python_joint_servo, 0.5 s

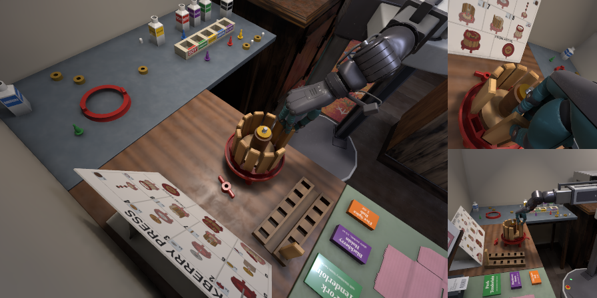R joints 27 87 69 -25 -57 46, 604 -343 189, 2 -1 -100, 44 -90 2, 8, tips 15 36 121, 23 59 122, 6 59 122, -8 29 71, -16 30 63. Torso joints 717. Base. Camera 1023 -443 641, -53 -9 -85, -33 94 10
arm.servo_j([0.469, 1.514, 0.069, -0.444, -1.000, 0.797])
arm.gripper.move(0.008)
arm.move_thumb(0.015, 0.036, 0.121)
arm.move_index(0.023, 0.059, 0.122)
arm.move_middle(0.006, 0.059, 0.122)
arm.move_ring(-0.008, 0.029, 0.071)
arm.move_little(-0.016, 0.030, 0.063)
torso.move(0.717)
base.move(0.000, 0.000, 0.000)

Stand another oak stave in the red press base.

arm.servo_j([0.470, 1.492, 0.071, -0.455, -0.982, 0.830])
arm.gripper.move(0.000)
arm.move_thumb(0.018, 0.055, 0.113)
arm.move_index(0.021, 0.049, 0.119)
arm.move_middle(0.005, 0.049, 0.117)
arm.move_ring(-0.008, 0.029, 0.069)
arm.move_little(-0.016, 0.030, 0.064)
